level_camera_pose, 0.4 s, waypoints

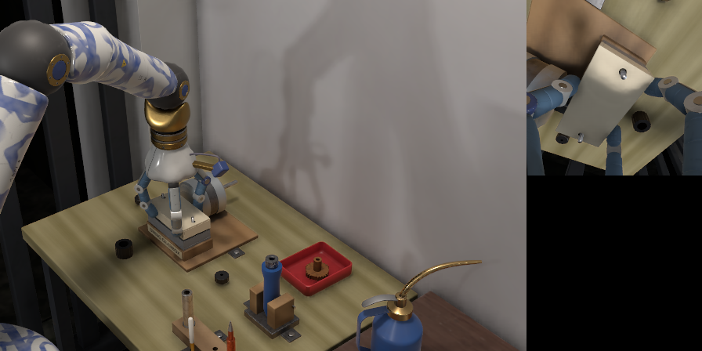R -156 878 1221, 0 100 0, -77 0 -64, 70, tips 0 -47 147, 36 21 146, -35 20 146. Base. Camera 950, 0 55 84, 100 0 0
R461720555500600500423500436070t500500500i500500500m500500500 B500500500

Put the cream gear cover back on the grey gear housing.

R461720555500600500423500437069
